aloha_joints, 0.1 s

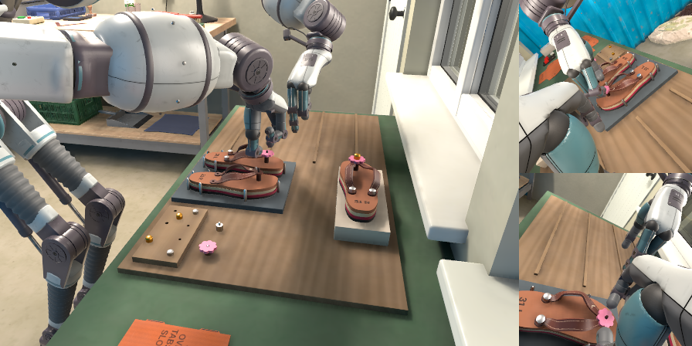R joints 105 49 -90 104 -89 47 159, 699 -96 79, -1 0 -100, 33 94 0, 18, tips 24 31 133, 25 85 136, 9 54 93. L joints 117 38 -102 86 123 -54 -64, 752 67 101, 1 -1 -100, 13 99 -1, 47, tips 21 -12 154, 21 -104 155, 9 -54 93. Torso joints 413. Base. Camera 880 -910 464, -21 86 -47, 97 23 0
[2.034, 0.663, -1.779, 1.503, 2.140, -0.950, -1.111, 0.40, 0.021, -0.012, 0.154, 0.021, -0.104, 0.155, 0.009, -0.054, 0.093, 1.827, 0.863, -1.563, 1.816, -1.553, 0.821, 2.774, 0.15, 0.024, 0.031, 0.133, 0.025, 0.085, 0.136, 0.009, 0.054, 0.093, 0.413, 0.000, 0.000, 0.000]

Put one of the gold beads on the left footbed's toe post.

[2.035, 0.662, -1.780, 1.504, 2.139, -0.949, -1.109, 0.40, 0.021, -0.011, 0.154, 0.022, -0.104, 0.155, 0.009, -0.054, 0.093, 1.814, 0.943, -1.536, 1.850, -1.469, 0.857, 2.635, 0.09, 0.024, 0.036, 0.133, 0.026, 0.080, 0.136, 0.009, 0.054, 0.093, 0.413, 0.000, 0.000, 0.000]
